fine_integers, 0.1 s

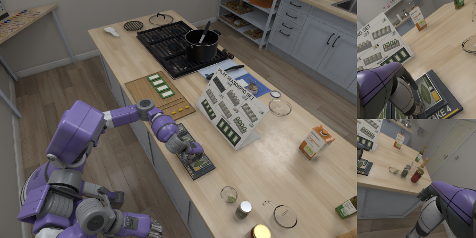R 414 -271 1170, 0 0 -100, 100 0 0, 96, tips 15 -12 123, 21 106 124, 4 106 125, -13 107 122. L 621 108 974, 1 -1 -100, -88 -48 0, 19, tips 15 -23 125, 15 -71 126, 6 -43 71, -10 -40 66. Base. Camera 539 -464 1953, 0 66 -75, 100 0 0
41406,-27082,117023,22223,22200,14,9600,1495,-1203,12307,2111,10564,12424,395,10632,12533,-1255,10668,12163,62059,10800,97430,26966,-16001,240,1885,1464,-2329,12460,1514,-7110,12566,637,-4318,7059,-971,-4016,6564,0,0,0

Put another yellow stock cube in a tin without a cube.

41407,-27026,117017,22217,22192,0,9600,1492,-1200,12307,2112,10562,12425,393,10631,12533,-1256,10666,12164,60494,15901,97638,26983,-16009,64,1862,1478,-2293,12461,1439,-7055,12559,636,-4322,7202,-970,-4016,6581,-10,2,1
